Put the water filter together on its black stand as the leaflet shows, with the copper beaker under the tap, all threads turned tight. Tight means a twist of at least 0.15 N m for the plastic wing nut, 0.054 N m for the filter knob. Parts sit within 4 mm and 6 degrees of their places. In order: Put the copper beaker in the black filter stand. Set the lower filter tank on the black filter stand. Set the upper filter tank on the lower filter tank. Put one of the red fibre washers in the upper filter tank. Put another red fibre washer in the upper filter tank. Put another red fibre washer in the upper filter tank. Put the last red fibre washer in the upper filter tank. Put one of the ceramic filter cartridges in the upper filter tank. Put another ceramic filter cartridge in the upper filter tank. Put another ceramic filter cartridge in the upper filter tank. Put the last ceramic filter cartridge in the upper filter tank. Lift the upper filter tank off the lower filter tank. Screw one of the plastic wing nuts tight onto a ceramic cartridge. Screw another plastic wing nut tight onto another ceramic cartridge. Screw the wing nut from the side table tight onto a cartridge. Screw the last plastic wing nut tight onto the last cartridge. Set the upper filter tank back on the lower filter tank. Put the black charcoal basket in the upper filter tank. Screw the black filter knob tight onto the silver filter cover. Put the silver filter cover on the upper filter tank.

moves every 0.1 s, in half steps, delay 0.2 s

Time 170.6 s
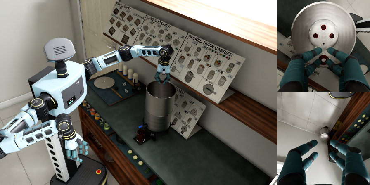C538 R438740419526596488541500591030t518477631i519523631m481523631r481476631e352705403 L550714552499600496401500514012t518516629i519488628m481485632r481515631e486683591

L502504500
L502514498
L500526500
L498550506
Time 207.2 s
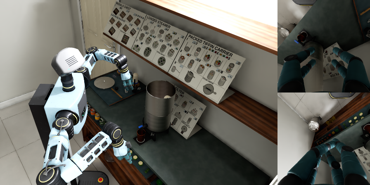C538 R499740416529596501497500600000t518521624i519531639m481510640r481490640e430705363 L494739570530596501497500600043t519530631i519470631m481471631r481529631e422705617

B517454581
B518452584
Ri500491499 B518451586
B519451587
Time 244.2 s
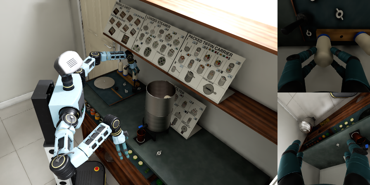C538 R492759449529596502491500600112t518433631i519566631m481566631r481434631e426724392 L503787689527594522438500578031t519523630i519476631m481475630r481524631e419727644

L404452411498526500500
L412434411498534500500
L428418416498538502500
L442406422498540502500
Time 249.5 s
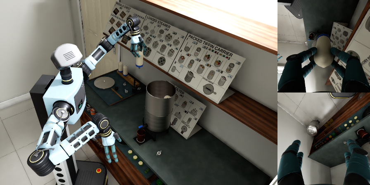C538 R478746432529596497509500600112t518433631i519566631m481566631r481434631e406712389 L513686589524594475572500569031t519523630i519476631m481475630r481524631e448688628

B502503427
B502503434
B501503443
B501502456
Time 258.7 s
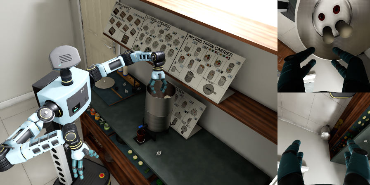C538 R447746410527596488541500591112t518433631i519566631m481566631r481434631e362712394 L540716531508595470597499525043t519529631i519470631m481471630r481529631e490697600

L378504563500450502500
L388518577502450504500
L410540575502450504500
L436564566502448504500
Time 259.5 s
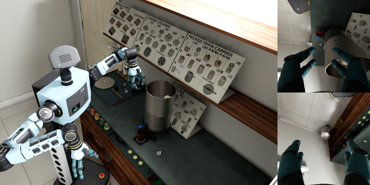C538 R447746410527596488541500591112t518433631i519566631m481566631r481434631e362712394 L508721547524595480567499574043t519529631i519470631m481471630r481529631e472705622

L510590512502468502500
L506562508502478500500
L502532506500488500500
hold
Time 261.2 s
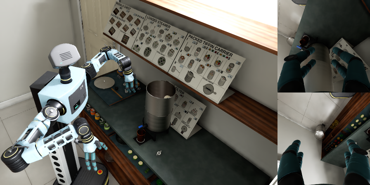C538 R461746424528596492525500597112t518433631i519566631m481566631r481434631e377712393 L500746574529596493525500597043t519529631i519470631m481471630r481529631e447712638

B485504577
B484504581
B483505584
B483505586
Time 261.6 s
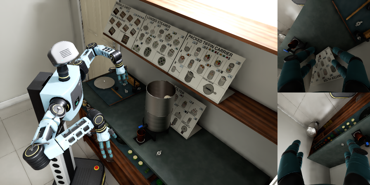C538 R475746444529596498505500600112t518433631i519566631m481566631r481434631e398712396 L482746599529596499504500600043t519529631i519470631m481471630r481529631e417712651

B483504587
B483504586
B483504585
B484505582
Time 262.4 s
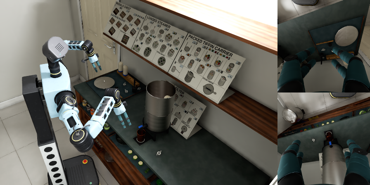C538 R488746498527596512458500591112t518433631i519566631m481566631r481434631e443712421 L423746639527596512458500591043t519529631i519470631m481471630r481529631e341712654

B489503556
B490502548
B492502540
B494502531
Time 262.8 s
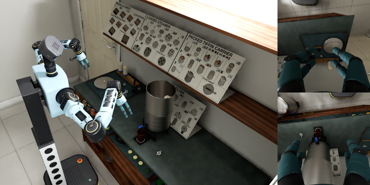C538 R487746518524596517442500582112t518433631i519566631m481566631r481434631e456712435 L397746645524596517442500582043t519529631i519470631m481471630r481529631e313712646

B496502521
B498501512
B500500506
B501500508
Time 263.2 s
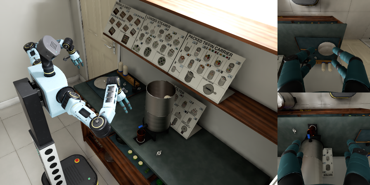C538 R485746528523596519436500577112t518433631i519566631m481566631r481434631e462712443 L385746647523596519436500577043t519529631i519470631m481471630r481529631e299712640

B503501515
B505502526
B507503535
B509504544
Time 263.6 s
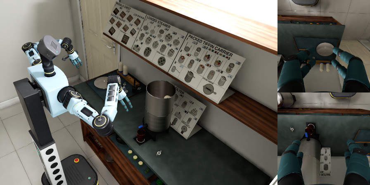C538 R485746532522596519434500575112t518433631i519566631m481566631r481434631e464712447 L382746648522596520433500575043t519529631i519470631m481471630r481529631e296712638

B511505552
B512505560
B513505566
B514506572
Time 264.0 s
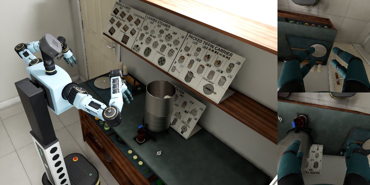C538 R485746552519596522424500565112t518433631i519566631m481566631r481434631e475712463 L367746654519596522424500565043t519529631i519470631m481471630r481529631e285712633

B515507577
B515507581
B516507583
B516507585
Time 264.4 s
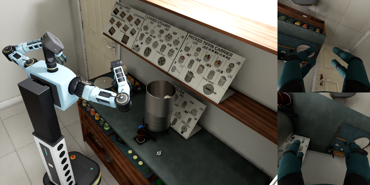C538 R480746583514596526412500548112t518433631i519566631m481566631r481434631e488712493 L343746657514596526412500548043t519529631i519470631m481471630r481529631e268712621

B517508586
B517508587
B517507585
B516507583
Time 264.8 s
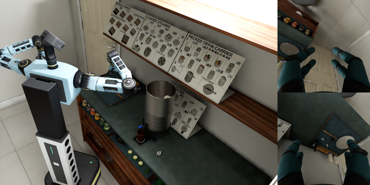C538 R465746617508596528403500525112t518433631i519566631m481566631r481434631e495712531 L315746656507596529403500525043t519529631i519470631m481471630r481529631e250712602

B515507579
B514507574
B513506569
B512505563
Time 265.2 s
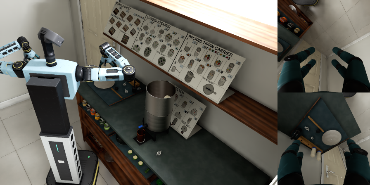C538 R444746645501596529400500502112t518433631i519566631m481566631r481434631e493712569 L289746648501596529400500502043t519529631i519470631m481471630r481529631e238712580

B511504556
B510504548
B508503540
B506502531
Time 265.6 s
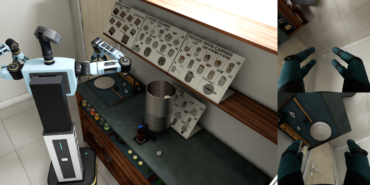C538 R424746663496596529401500484112t518433631i519566631m481566631r481434631e485712597 L271746638496596529401500484043t519529631i519470631m481471630r481529631e233712561

B504501522
B503501512
hold
hold
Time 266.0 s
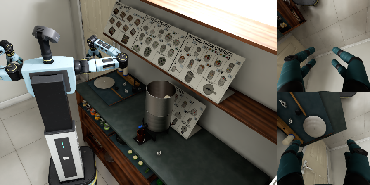C538 R414746669493596529403500476112t518433631i519566631m481566631r481434631e479712611 L263746632493596529403500476043t519529631i519470631m481471630r481529631e232712552

hold
hold
hold
R506508506500502500500
R512520516500504500500
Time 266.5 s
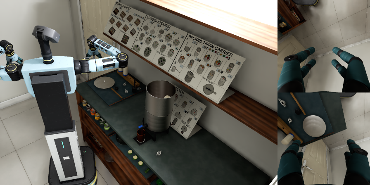C538 R414746670493596529403500476112t518433631i519566631m481566631r481434631e479712613 L263746632493596529403500476043t519529631i519470631m481471630r481529631e232712551

R523540531500510500500
R531558545502514500500
R540574559502518500500
R546588569504520500500
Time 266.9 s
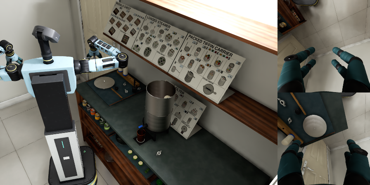C538 R415749672494596528402500478112t518433631i519566631m481566631r481434631e479712612 L263746632493596529403500476043t519529631i519470631m481471630r481529631e232712551

R548598575504522500500
R550602579504524500500
R554598576504524500500
R564590568504524500500
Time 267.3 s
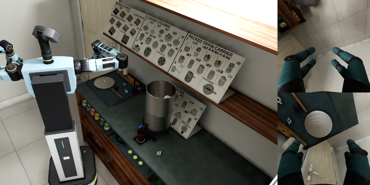C538 R422763684497595530401500489112t518433631i519566631m481566631r481434631e478715614 L263746632493596529403500476043t519529631i519470631m481471630r481529631e232712551

R578572554504524498500
R593554543504524498500
R609540535504522498500
R621532531502522500500
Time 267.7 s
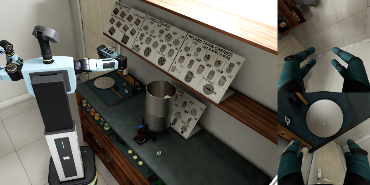C538 R432779696501595531400500503112t518433631i519566631m481566631r481434631e477720617 L263746632493596529403500476043t519529631i519470631m481471630r481529631e232712551

R629526530502522500500
R633526530504524500500
R627524530504522498500
R611520525504520498500
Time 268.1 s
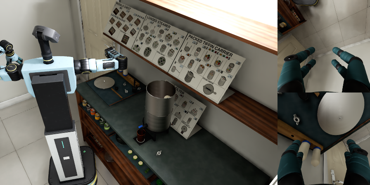C538 R451786702504595531401500516112t518433631i519566631m481566631r481434631e478719615 L263746632493596529403500476043t519529631i519470631m481471630r481529631e232712551

R584514518502516498500
R556508510
R530502505502506498500
R512500500
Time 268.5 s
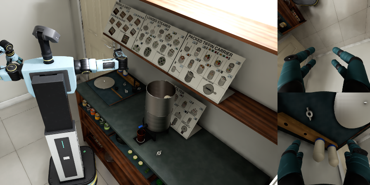C538 R471790707508594532404499527112t518433631i519566631m481566631r481434631e477720616 L263746632493596529403500476043t519529631i519470631m481471630r481529631e232712551

hold
hold
hold
hold
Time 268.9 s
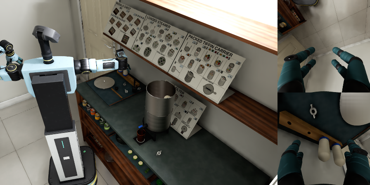C538 R475790708510594532404500530112t518433631i519566631m481566631r481434631e477720616 L263746632493596529403500476043t519529631i519470631m481471630r481529631e232712551

hold
R498498500
hold
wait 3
Rt500512500i500488500m500488500r500512500
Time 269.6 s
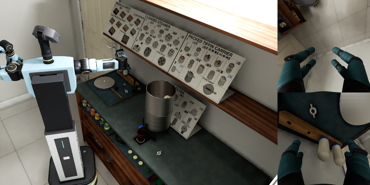C538 R475790708510594532404500530112t518433631i519566631m481566631r481434631e477721616 L263746632493596529403500476043t519529631i519470631m481471630r481529631e232712551

hold
Rt500511499i500488499
Rt500510499i500489499m500491499r500509499
Rt500511500i500488500m500490500r500510500
Rt500512500i500487500m500489499r500511499
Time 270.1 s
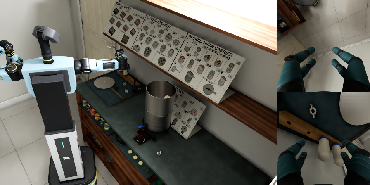C538 R474790708510594532404500530092t518446631i519554631m481554632r481446632e477721616 L263746632493596529403500476043t519529631i519470631m481471630r481529631e232712551

Rt500512500i500487500m500489500r500511500
Rt500505500i500495500m500489500r500511500
Rt500505500i500495500m500495500r500505500
Rt500503500i500497500m500495500r500505500
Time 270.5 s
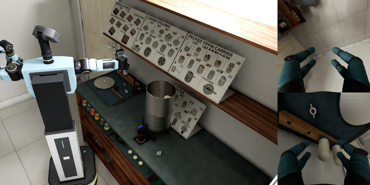C538 R474790708510594532404500530064t518460631i519540631m481543631r481458631e477721616 L263746632493596529403500476043t519529631i519470631m481471630r481529631e232712551

Rt500505500i500493500m500495500r500505500
Rt500514498i500479497m500480497r500520497
R500500504t500505499i500493499m500493499r500507499
R504502514t500497500i500504500m500503500r500497500
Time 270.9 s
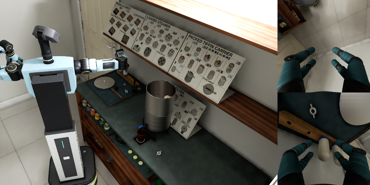C538 R474790708510594532404500530054t518465631i519535631m481536631r481464631e477721616 L263746632493596529403500476043t519529631i519470631m481471630r481529631e232712551

R509510530
R517518550
R520524563
R522524569
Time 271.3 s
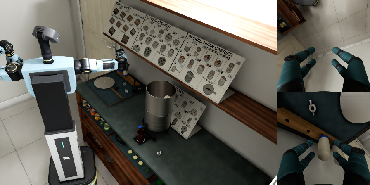C538 R475791711510594532404500530052t518465631i519534631m481534631r481466631e476723618 L263746632493596529403500476043t519529631i519470631m481471630r481529631e232712551

R516520556
R511514540
R505506522
hold
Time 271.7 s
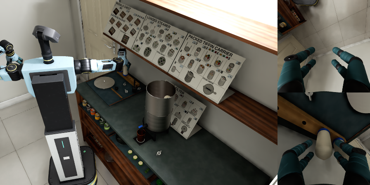C538 R479795722509594532404499529055t518464631i519536631m481536631r481464631e468731628 L263746633493596529403500476043t519529631i519470631m481471630r481529631e232712551

hold
hold
R500500498500500500500
hold
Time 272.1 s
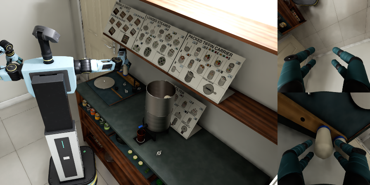C538 R479796724510594532404500530055t518464631i519536631m481536631r481464631e465732631 L263746632493596529403500476043t519529631i519470631m481471630r481529631e232712551

hold
Rt500505500i500495500m500495500r500505500
hold
Rt500505500m500495500r500505500
Rt500505500i500495500m500495500r500505500
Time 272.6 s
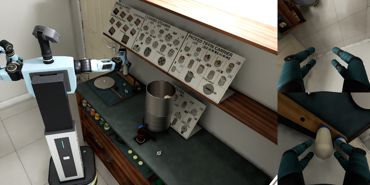C538 R479796725510594532404500530054t518465631i519535631m481535631r481465631e465733632 L263746632493596529403500476043t519529631i519470631m481471630r481529631e232712551

Rt500505500i500495500m500495500r500505500
Rt500505500m500495500r500505500
Rt500505500i500495500m500495500r500505500
Rt500499500i500495500m500495500r500505500
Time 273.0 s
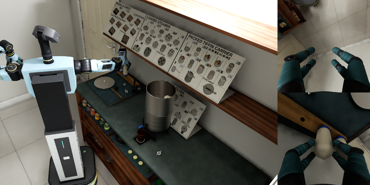C538 R480796725510594532404500530042t518472631i519529631m481529631r481471631e465733632 L263746632493596529403500476043t519529631i519470631m481471630r481529631e232712551

Ri500501500m500495500r500505500
Ri500501500m500500499r500502500
Rt500508499i500491498m500491498r500509498
Rt500513497i500482496m500483495r500517495
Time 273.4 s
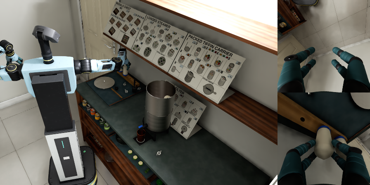C538 R479796725510594532404500530039t518472631i519527631m481525631r481475631e465733632 L263746632493596529403500476043t519529631i519470631m481471630r481529631e232712551

Ri500484496m500484495r500516495
Rt500511497i500482495m500483495r500517494
hold
hold
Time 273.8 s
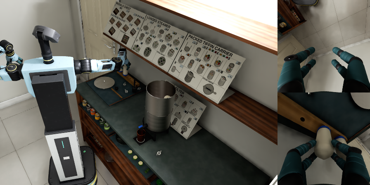C538 R479796725510594532404500530035t518475631i519526631m481524631r481477631e465733632 L263746632493596529403500476043t519529631i519470631m481471630r481529631e232712551

R498492498
R500482498
R500468498
R500458498t500513496i500480493m500481493r500518493
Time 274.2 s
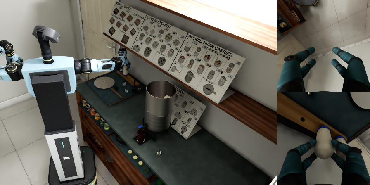C538 R479796725510594532404500529035t519475631i519526631m481523631r481478631e465733632 L263746632493596529403500476043t519529631i519470631m481471630r481529631e232712551

R500452496t500514495i500477492m500479492r500520492
R496456496t500516495i500475491m500477491r500523491
R486466488m500477491
R471476477r500522492
